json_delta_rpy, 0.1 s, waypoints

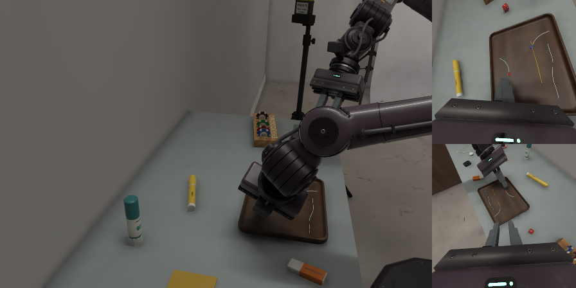R 519 138 139, 28 60 -75, 90 -43 0, 20. L 630 344 28, 22 -58 -78, -91 16 -37, 0. Camera 591 947 462, 19 -87 -44, -98 -22 0

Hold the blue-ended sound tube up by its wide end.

{"right": {"position": {"x": 0.8, "y": 0.4, "z": 0.9}, "rotation": {"roll": -0.2, "pitch": -0.4, "yaw": 0.7}}, "left": {"position": {"x": 1.5, "y": 2.4, "z": 0.0}, "rotation": {"roll": -0.3, "pitch": 0.2, "yaw": 0.5}}}
